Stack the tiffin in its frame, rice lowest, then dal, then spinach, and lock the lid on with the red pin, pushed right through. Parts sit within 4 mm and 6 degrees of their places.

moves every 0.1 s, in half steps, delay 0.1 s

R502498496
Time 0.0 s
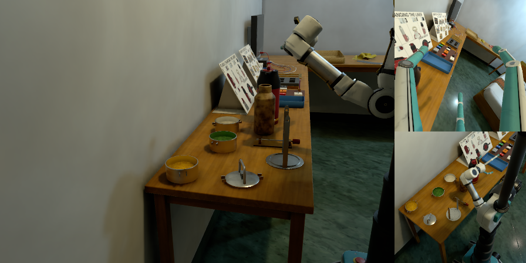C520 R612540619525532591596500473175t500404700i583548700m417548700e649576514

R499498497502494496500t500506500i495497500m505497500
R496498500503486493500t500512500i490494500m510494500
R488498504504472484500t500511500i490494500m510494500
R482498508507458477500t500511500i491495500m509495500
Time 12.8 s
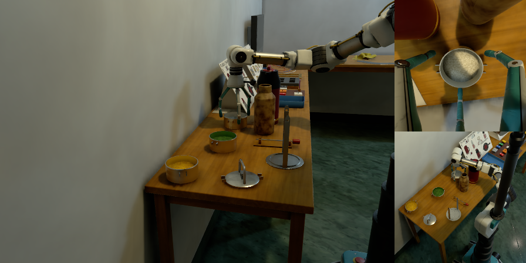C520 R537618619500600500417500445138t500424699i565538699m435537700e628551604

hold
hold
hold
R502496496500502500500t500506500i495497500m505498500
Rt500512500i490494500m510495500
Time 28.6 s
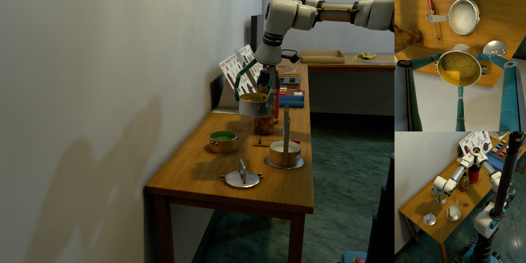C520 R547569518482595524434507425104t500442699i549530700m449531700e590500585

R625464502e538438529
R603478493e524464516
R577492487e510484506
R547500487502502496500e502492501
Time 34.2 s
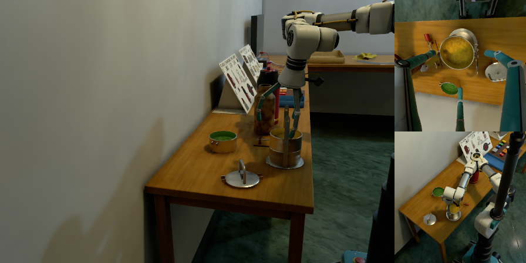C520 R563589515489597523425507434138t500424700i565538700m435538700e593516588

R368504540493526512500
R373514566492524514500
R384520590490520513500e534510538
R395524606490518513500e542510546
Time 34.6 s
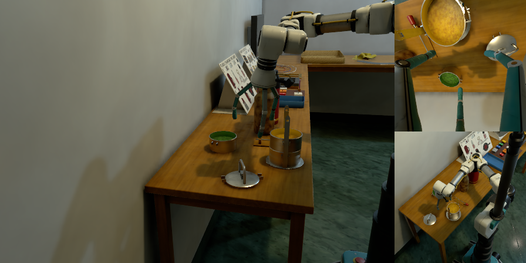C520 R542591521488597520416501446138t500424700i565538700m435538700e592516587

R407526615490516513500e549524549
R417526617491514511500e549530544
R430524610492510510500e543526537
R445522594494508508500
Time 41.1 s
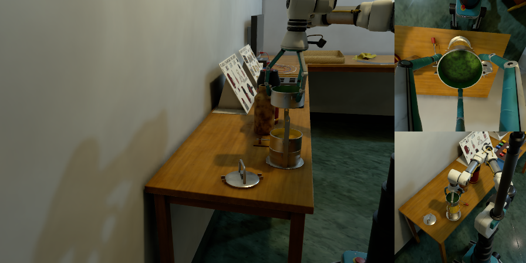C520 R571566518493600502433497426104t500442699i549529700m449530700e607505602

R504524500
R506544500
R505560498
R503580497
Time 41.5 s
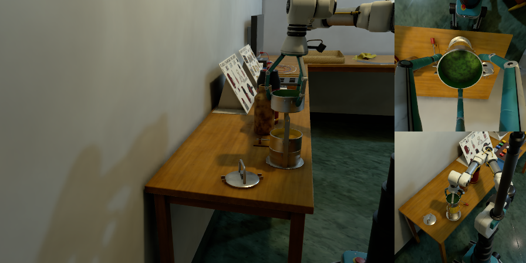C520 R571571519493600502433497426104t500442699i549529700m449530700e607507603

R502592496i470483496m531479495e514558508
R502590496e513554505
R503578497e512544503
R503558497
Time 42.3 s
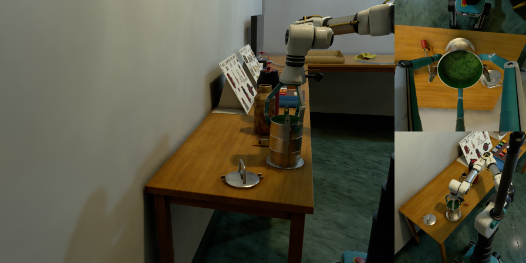C520 R571593519493600502433497426104t500442699i549530700m448530700e609521603

Rt499524498m531479495
R501498498t499525498i471482496m533479495
hold
Rt500513500i485491499m517489499
Rt500501500i500501500m499500500
Rt500499500i500501500
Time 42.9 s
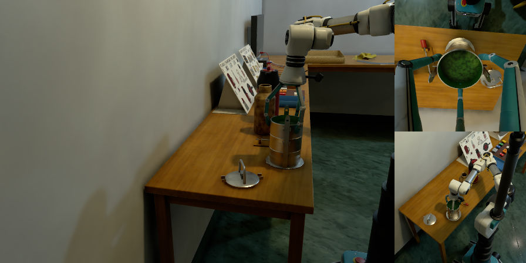C520 R571593519493600502433497426106t500441699i550530700m448531700e609521603

Rt500499500i501501500m499500500
Rt500498500i501501500m499500500
Rt500498500i502501500m498501500
Rt500491500i507504500m492504500
Rt500490500i509504500m492505500
Rt500494500m496503500
hold
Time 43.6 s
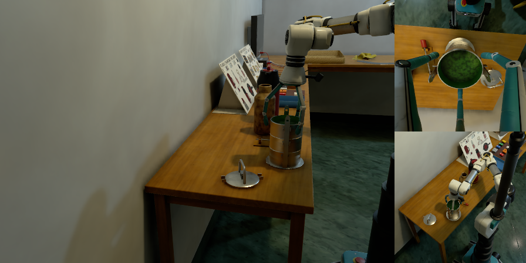C520 R571593519493600502433497426125t500431699i558534700m439535700e609521603

R501496498m501499500
R502480496
R502458496
R502428496
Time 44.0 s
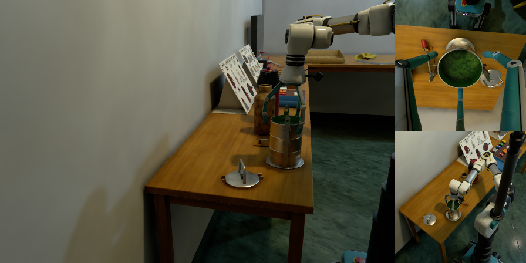C520 R571591519493600502433497426128t500430699i560535700m439535700e609521603

R499402493499500502500
R485388479500498504500
R467388460502494510500
R445406436504490517500
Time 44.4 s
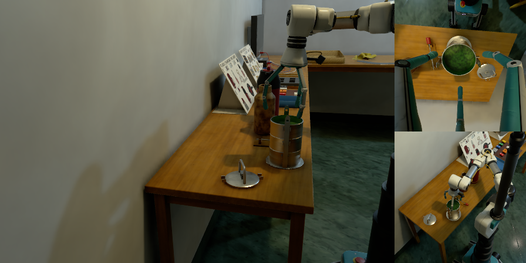C520 R570576517491600501433495426128t500430699i561535700m439535700e607513603

R427428420505486524500
R420464410506484528500
R419498410504482532500e439502433
R424542416503480534500
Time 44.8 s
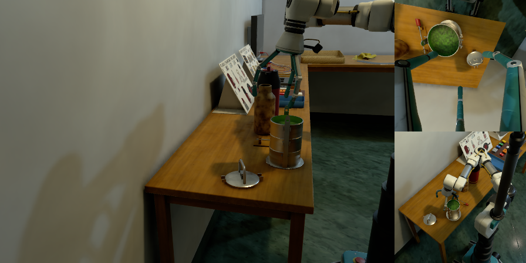C520 R557565504478598503440489421128t500430699i561535700m439535700e596505592

R432578424502480536500
R443608435502478538500
R453622446501478539500
R468620458500480537500
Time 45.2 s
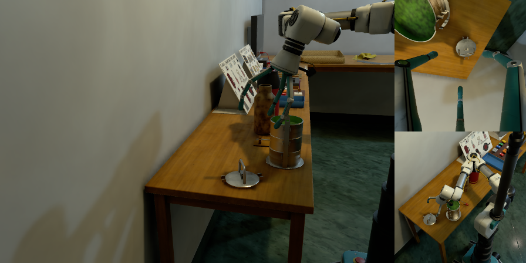C520 R544578492459591501453480414128t500430699i561535700m439535700e588512582

R479606467500484530500e511584494
R488580478499488523500e514560502
R494556484498490516500
R498532490498494510500
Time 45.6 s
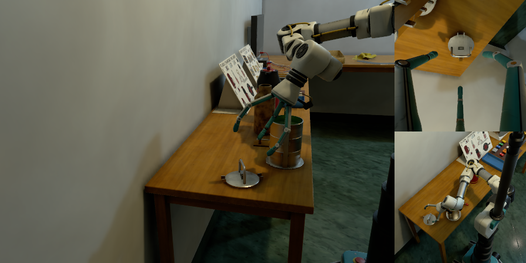C520 R539594487445583496465473410128t500430699i561535700m439535700e588527579

hold
hold
hold
hold
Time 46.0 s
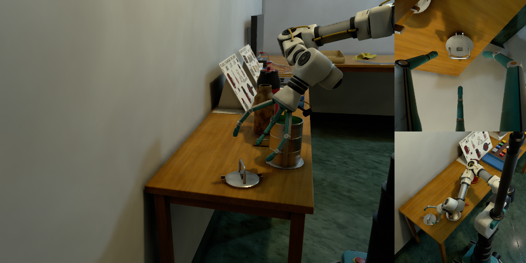C520 R538597486443582495467471410128t500430699i561535700m439535700e589530580

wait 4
R492512499t500507501i496498500m504498500
R482526497t500512501i491495500m509495500
R471544497t500512500i490494500m510494500
R465550496t500511500i490494500m510494500
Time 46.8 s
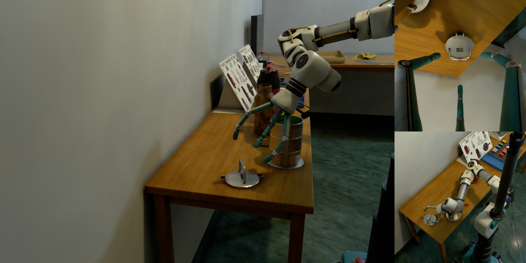C520 R537599486443582495467471410111t500440700i554531700m446531700e589531579

R467552497t500511500i490494500m510494500
R471546497500500500500t500512500i490494500m510494500
R476538496t500512500i490494500m510494500
R480530496t500512500i490494500m510494500
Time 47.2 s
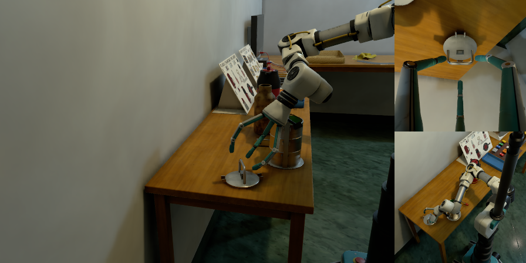C520 R531608486443582495467471410081t500455700i541524700m459524700e590535578

R486520496t500512500i490494500m511494500
Rt500506500i491495500m509495500
Rt500503500i495497500m505497500
Rt500504499i497498499m503498499
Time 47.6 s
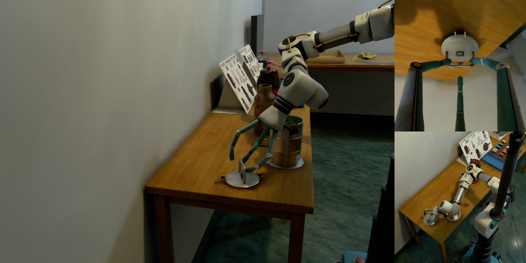C520 R529611485443582495467471410053t500467700i529517700m471516700e590537576

Rt500501500i499499500m501500500
hold
Rt500508500i492496500m511494502
Rm515491499
Ri494497500m517490498
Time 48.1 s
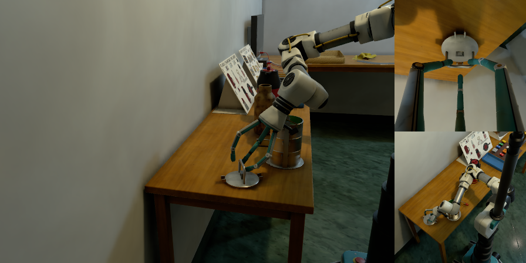C520 R529611485443582495467471410038t500474700i523513700m479512701e590538576

Rt500502500m517490496
Rm512493497
Rm508495497
Ri498500500m513492495
Rt500502499i497499499m517490492
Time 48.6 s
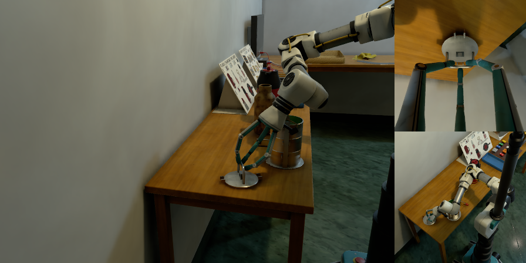C520 R528611485443582495467471410023t500477700i520511700m494504698e590537576

Ri495500499m519488491
Rt500503499i494500499m520488489
Rt500505499i492502498m520488489
Rt500506499i491503498m520488489
hold
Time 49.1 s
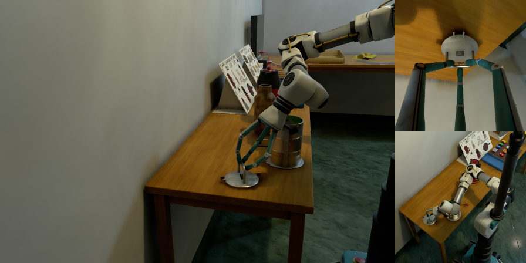C520 R528611485443582495467471410021t500477700i520510699m496502697e590537577

hold
R502480496e496482505
R501456498e493468506
R502418501e492448514
R506392507500496500500t500497501i504499501m491506506e496432524
R514374523500484500500m485509509
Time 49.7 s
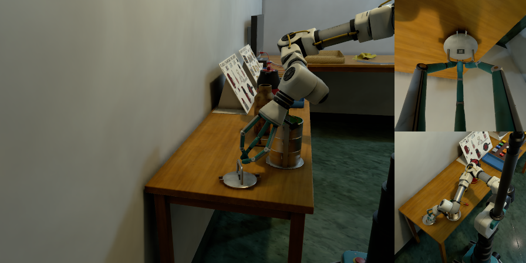C520 R528605486443582495467471410023t500482699i513513698m515491687e589533577

R517386531500478500500
R513426525
hold
hold
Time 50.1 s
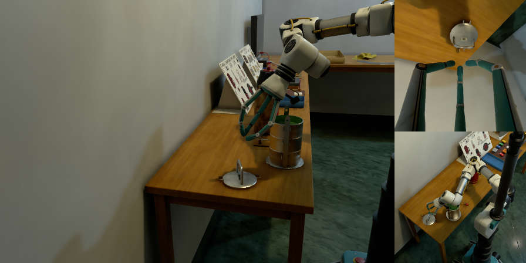C520 R531587490443582489476471407017t500478700i519511699m500500696e592521586

hold
R510512491500504500500t500503500i498498500m488507503
R521526487500508500500t500497499i502501500m478513503
R533544479501512498500t500491499i508504500m477514502
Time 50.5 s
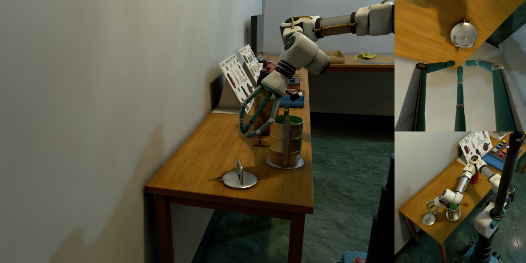C520 R531587490443582489475471408021t500480700i518510699m493504698e591522585

R536550476500514500500t500490500i509505500m485509501
R533548477500514500500
R527536481502510501500
R515520489502506501500
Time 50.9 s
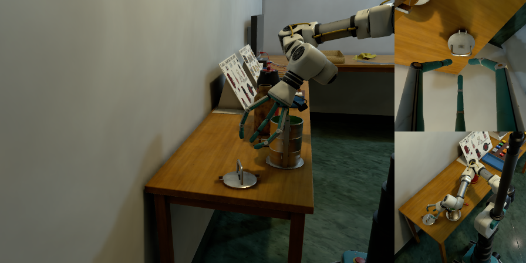C520 R537595487443582494468471410049t500469699i527515699m474515700e590530580

R508508492
R503502497500502500500
hold
hold
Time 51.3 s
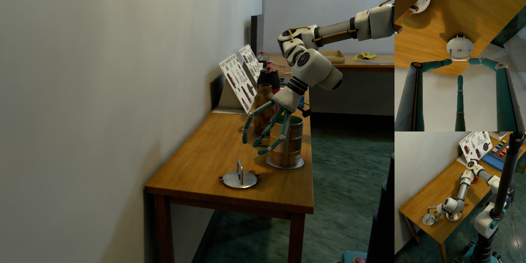C520 R538597486443582495467471410050t500469699i527516699m473516700e589531579

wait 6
R501500498
hold
hold
R489512495
R476526494500502500500
R464540494e496514488
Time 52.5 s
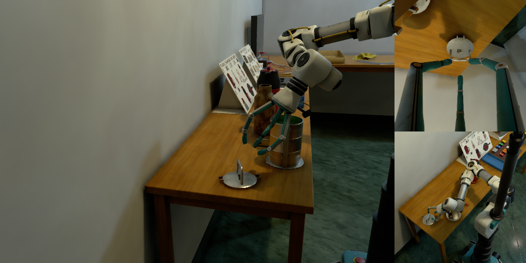C520 R538598486443582495467471410050t500469699i527516699m473516700e589531579

R457548493500504500500e495516485
R459548494
R464546494
R471540497
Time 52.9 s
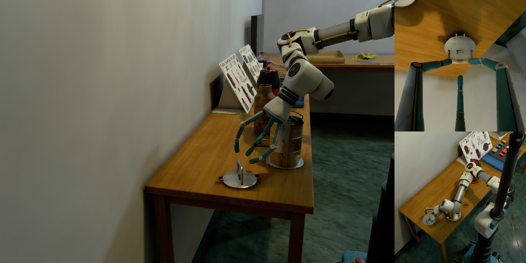C520 R531605485443582496465471411050t500469699i527516699m473516700e588534576

R477532497
R486518496
hold
R499500497
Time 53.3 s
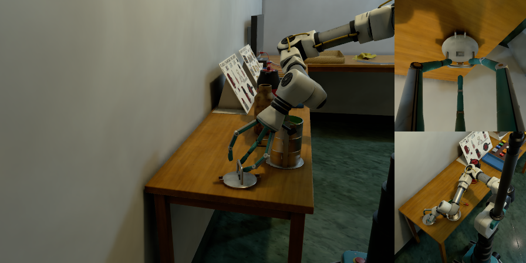C520 R527612485443582496465471411050t500469699i527516699m473516700e588537575

hold
hold
Rt500509500i492496500m514492500
Rm516491499
Rm516491498
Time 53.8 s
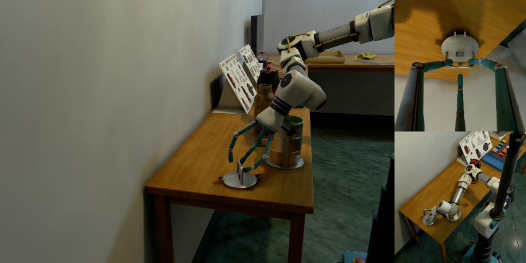C520 R526612485443582496465471411037t500475700i523513699m481511700e588537575

Rt500502500m515491496
hold
Rm510494497
Ri497500500m514492495
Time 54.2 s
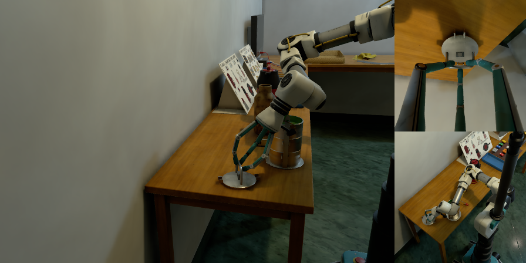C520 R526612485443582496465471411023t500477700i521511699m494504698e588537575

Ri496500500m517490494
Ri494500500m518489493
Rt500503499i493501499m519488490
Rt500504499i491502499m520488489
Rt500505499i490503498
hold
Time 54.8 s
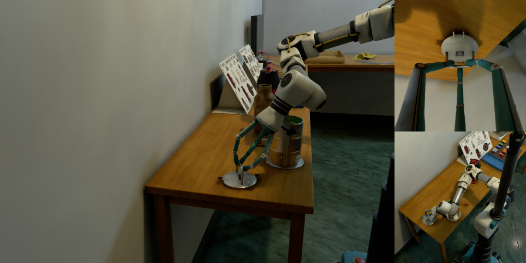C520 R526612485443582496465471411021t500477700i521510700m496502698e588537575

hold
R501480498
R503458499
R505422509502494501500
R513398521502486501500t500502500i498502499m506497497e510426550
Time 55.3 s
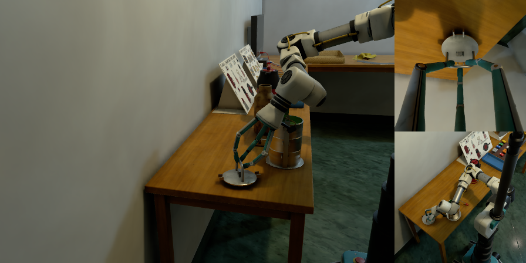C520 R526608485443582496465471411021t500477700i520510700m496502698e588536575

R522378540500472500500t500503499i497503498m509495495
R529372555500460500500t500504499i495504498m512494493
R534372568500446500500t500504498i493504497m515491491
R538376574500436500500t500504498i491505498m518489490
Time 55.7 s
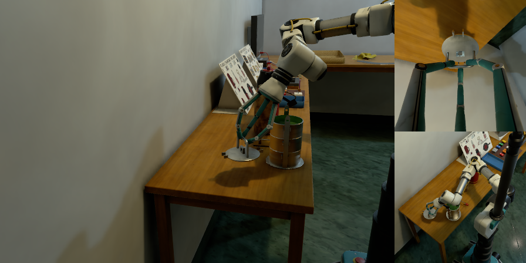C520 R530589492444582487480471406021t500478700i522511699m496503697e592523586

R546382578500430500500i488505499m519487490
R556386578500428500500
R571398575500428500500
R585410570500428500500
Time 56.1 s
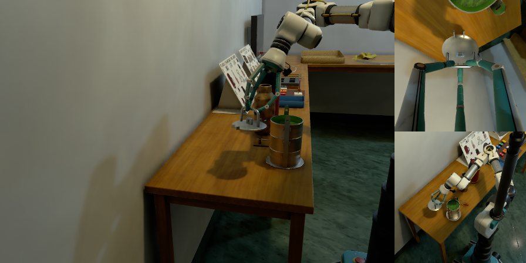C520 R538570504454582467518472406021t500477699i520511699m496502696e612505606

R602430562498428499500
R611448555498430499500
R612470543498436499500e609488530
R602484530500442500500
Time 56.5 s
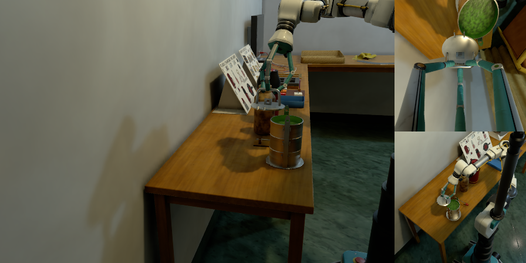C520 R556559514470582450554471421021t500477699i520511700m496502697e636496618

R579494518501454498500
R556498511501468498500
R533500505502482496500
hold
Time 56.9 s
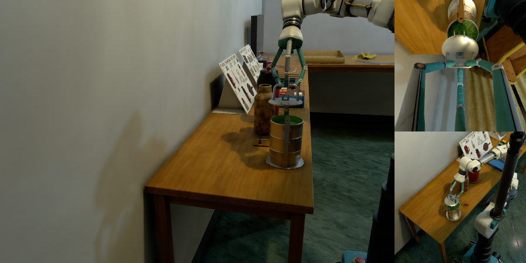C520 R570557518483581444572471437021t500477699i520511700m496502697e647496621

R505500498503496499500
hold
R501498498
hold
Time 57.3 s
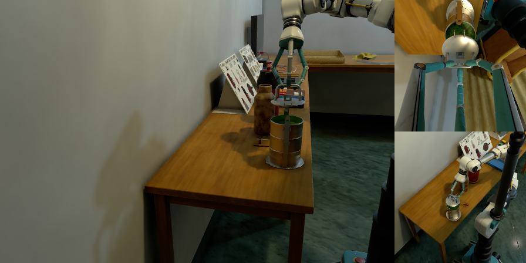C520 R571558518486582445573471438021t500477699i520511700m496502697e648496621

hold
hold
R502498496
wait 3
R502502496502500501500
R503508497506500500500
R504512495508498501500
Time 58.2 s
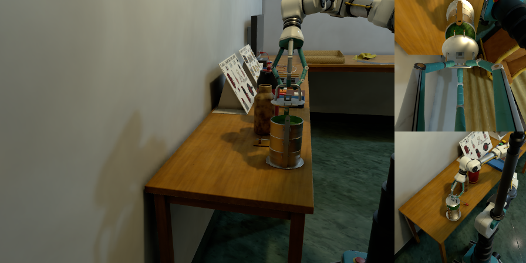C520 R571558518485582445573472438021t500477699i520511700m496502697e648496621

R504514495511498500500
R504518495
R502524496506498500500
R502534496
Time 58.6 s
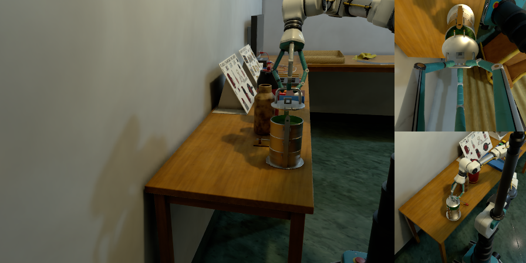C520 R571561518486585449574475437021t500477699i520511700m496502697e645496620

R501540498
R502546496
R503546497e505520504
R503540497e504516502
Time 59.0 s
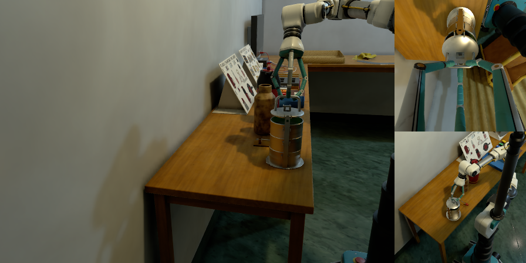C520 R571568518486585450574476438021t500477699i520511700m496502697e644498620

R502530496e506510502
R502518496
hold
hold
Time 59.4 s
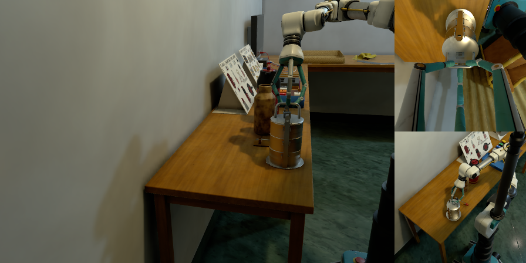C520 R571574518486585450574476438021t500477699i520511700m496502697e644500620

hold
Rt500501500i499500500m502499500
R501500498501502498500t500501500i500501500m501500500
Rt500499500i501501500m500500499
Rt500498500i501502500m500500499
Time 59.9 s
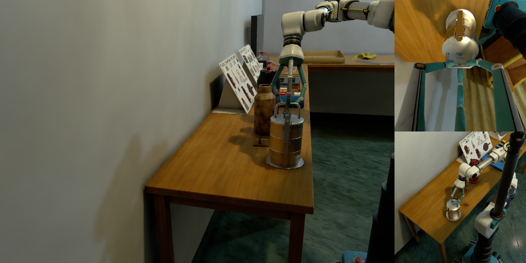C520 R571574518486585450574476438022t500477699i520511700m494503698e644500620

R502498496500500500500t500497500i502502500m499500499
Rt500497500i502502500m499501500
Rt500492500i507504500m487507501
Rm481511502
Rt500496501
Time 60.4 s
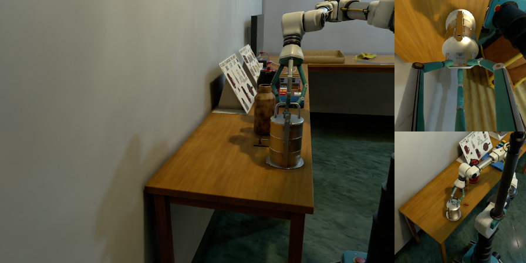C520 R571574518486585450574475437033t500471699i524514700m489506697e644500620

R503496499t500501500m492505501
R506486511
R510474528t500501500
R515462556501504498500i499500499
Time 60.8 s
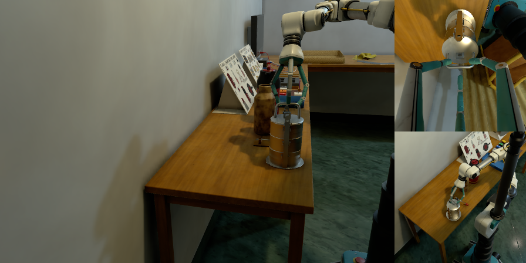C520 R571573519486585450574475437051t500468699i529516700m474515699e644500621

R519464579500508496500i499500499
R517490598499520487500i499500500
R516524606500532480500
R515562604497546471500
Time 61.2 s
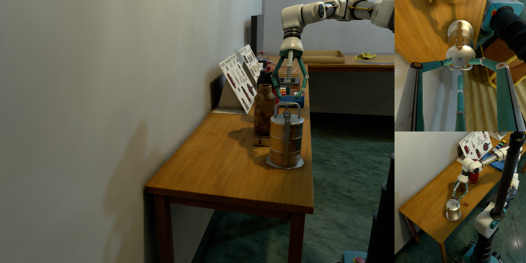C520 R574568531486586450570473434050t500469700i528516699m473515699e656501623

R515586593497556466500e555524503
R524602577494562463500e549522501
R535610560491562464500
R548616546489564463500
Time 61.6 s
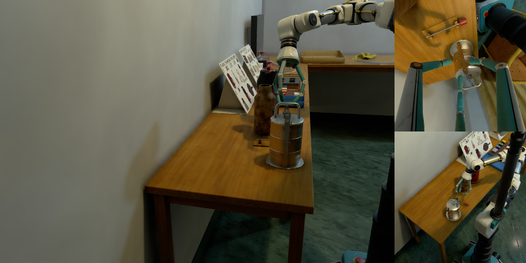C520 R576581548487587452542461418050t500468700i527516699m473515699e666505624

R558616533487562464500
R558606522487558469500
R556592512486550472500
R545568506489538480500
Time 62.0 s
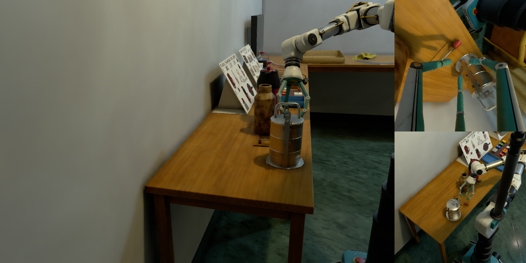C520 R585603555488585450497449414050t500468700i527516699m473515699e676510623

R532548500491526485500
R518526499
hold
R503500499500502500500
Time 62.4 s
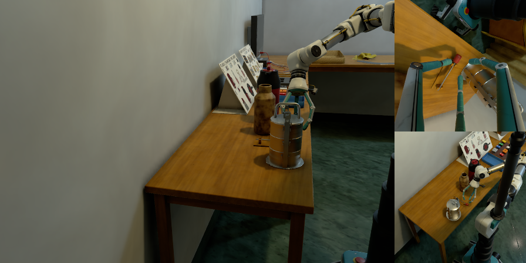C520 R590611556487584447481446418050t500468700i527516699m473515699e678512623

R501498498500502500500
hold
hold
Rt500503500i486492500m513492500
